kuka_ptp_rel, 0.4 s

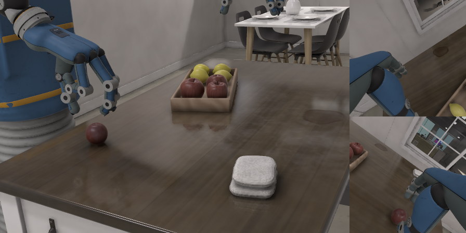R joints 145 13 -7 125 -18 25 -1, 651 -345 104, 12 1 -99, 99 8 12, 78, tips 26 23 198, 42 127 200, 11 127 200, -18 65 107. L joints 134 37 39 90 98 43 -132, 814 325 260, 0 0 -100, -100 0 0, 154, tips 27 17 196, 37 -167 198, 7 -168 200, -22 -169 194. Torso joints 330. Camera 1364 -1112 429, -49 80 -34, 86 50 -6

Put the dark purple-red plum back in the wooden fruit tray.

R: PTP_REL {A1 -0.65, A2 -0.03, A3 0.08, A4 -0.24, A5 0.08, A6 0.39, A7 -0.04}
R: GRIP(77.9)
